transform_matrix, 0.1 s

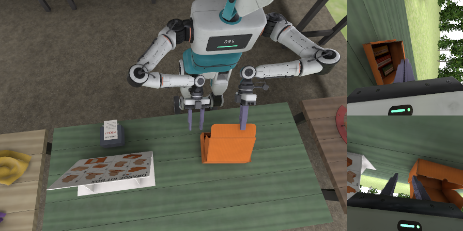R 472 -172 116, 76 -6 -65, 2 100 -8, 50. L 526 36 232, 83 -9 -55, 54 -5 84, 2. Base. Camera 739 -333 1053, -35 5 -94, 10 99 1
right matrix: -0.650 0.018 0.760 0.472 -0.047 0.997 -0.063 -0.172 -0.759 -0.077 -0.647 0.116; gripper: 0.050
left matrix: 0.101 0.543 0.833 0.526 0.995 -0.053 -0.086 0.036 -0.003 0.838 -0.546 0.232; gripper: 0.002
base: 0.000 0.000 0.000

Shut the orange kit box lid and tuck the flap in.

right matrix: -0.599 -0.005 0.801 0.464 -0.041 0.999 -0.024 -0.148 -0.800 -0.047 -0.598 0.112
left matrix: 0.045 0.556 0.830 0.495 0.999 -0.022 -0.039 0.040 -0.003 0.831 -0.557 0.234; gripper: 0.000
